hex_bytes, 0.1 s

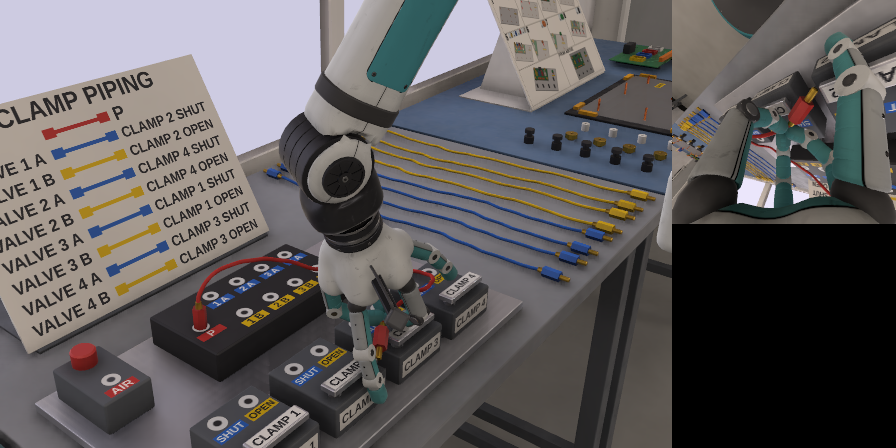R 53 485 723, 26 92 31, -78 1 62, 0, tips 0 -6 133, 83 -41 145, 5 6 132, -6 7 134, -88 -29 145. Base. Camera 558, 0 45 89, 100 1 0

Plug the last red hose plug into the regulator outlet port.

8097FE7F0800800800FFF800800800800800800800800800800800800800800800800800800
